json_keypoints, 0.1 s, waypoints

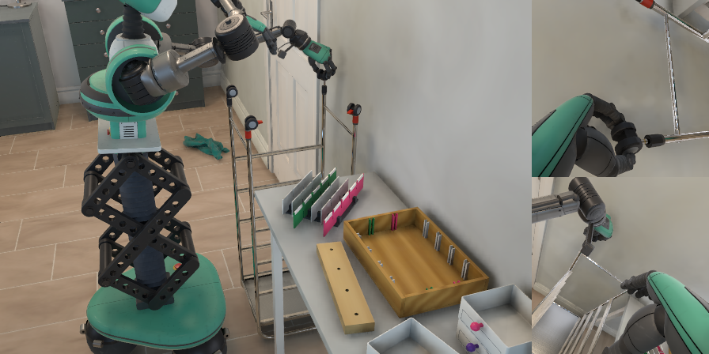R 427 57 395, 0 0 -100, 100 0 0, 96, tips 15 -12 123, 21 106 124, 4 106 125, -13 107 122, -28 104 102. L 725 195 240, 39 32 -86, -63 78 1, 30, tips 15 -21 124, 23 -67 125, 7 -66 125, -10 -43 56, -22 -41 51. Base. Camera 27 -1717 927, 20 85 -49, 97 -25 -3
{"right": {"points": [427.3, 57.3, 514.9, 369.1, 57.1, 395.0, 485.1, 57.2, 394.8], "thumb": [15.0, -12.0, 123.1], "index": [21.1, 105.6, 124.2], "middle": [4.0, 106.3, 125.3], "ring": [-12.5, 106.7, 121.6], "little": [-28.1, 104.4, 102.2]}, "left": {"points": [678.3, 156.4, 343.9, 709.0, 214.6, 240.4, 740.8, 175.4, 240.1], "thumb": [14.7, -21.0, 124.3], "index": [23.4, -66.6, 125.4], "middle": [6.8, -66.4, 125.5], "ring": [-10.0, -42.7, 55.9], "little": [-21.8, -41.4, 50.7]}, "base": [0.0, 0.0, 0.000]}

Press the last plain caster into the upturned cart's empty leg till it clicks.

{"right": {"points": [426.4, 57.2, 514.9, 368.3, 57.3, 394.9, 484.3, 57.3, 394.8]}, "left": {"points": [677.9, 154.9, 341.0, 712.9, 208.6, 238.0, 735.8, 180.2, 237.4], "thumb": [15.9, -36.6, 121.5], "index": [22.5, -59.2, 123.6], "middle": [6.0, -57.8, 122.6], "ring": [-10.3, -42.1, 56.1], "little": [-20.8, -40.1, 52.0]}, "base": [0.0, 0.6, 0.001]}
